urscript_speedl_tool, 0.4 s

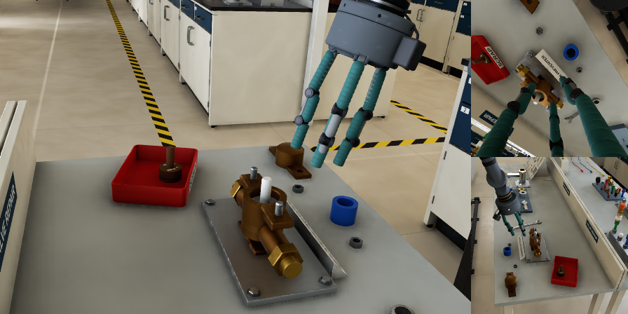R 133 264 604, -28 95 -12, 91 30 28, 60. Camera 396, 2 42 91, 100 -6 0

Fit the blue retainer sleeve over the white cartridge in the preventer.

speedl(in_tool([0.029, 0.145, 0.081, -0.55, 0.05, -0.01]), a=5)
rq_move(136)
